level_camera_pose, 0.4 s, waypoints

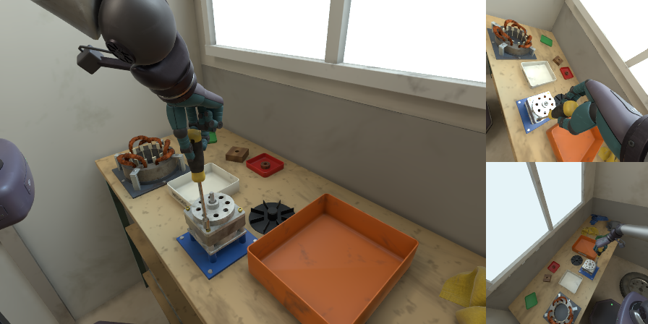R -99 227 437, 0 100 0, 24 0 97, 24, tips 15 25 124, 24 64 125, 6 65 125, -10 43 56, -22 42 51. Base. Camera 1360, -3 51 86, 100 5 0
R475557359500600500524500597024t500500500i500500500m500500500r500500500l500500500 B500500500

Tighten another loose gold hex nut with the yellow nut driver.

R475556359500600500524500597009t501515496i499493498m500492497l501499501 B500499500
